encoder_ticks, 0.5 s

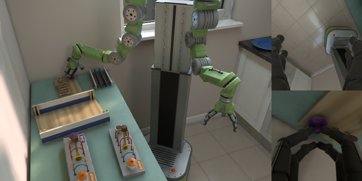R joints 92 8 17 72 158 82 64, 67 -750 43, 0 -46 -89, 100 1 0, 10, tips 18 -12 146, 18 14 146, -18 7 144, -18 -7 144. L joints 32 -30 65 75 56 -143 114, 370 377 127, 0 0 -100, 0 -100 0, 126, tips 18 74 147, 18 -74 147, -18 -74 147, -18 74 147. Torso joints 842. Base. Camera 1428 335 974, -78 -31 -55, -36 93 -1
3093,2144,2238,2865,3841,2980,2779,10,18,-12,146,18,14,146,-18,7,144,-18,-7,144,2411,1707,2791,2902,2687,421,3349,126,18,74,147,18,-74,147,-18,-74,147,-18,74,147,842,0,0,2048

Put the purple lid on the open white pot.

3092,2131,2271,2896,3814,3046,2756,0,18,-8,146,18,10,145,-18,9,145,-18,-8,145,2410,1707,2791,2902,2688,420,3349,126,18,74,147,18,-74,147,-18,-74,147,-18,74,147,842,0,0,2048
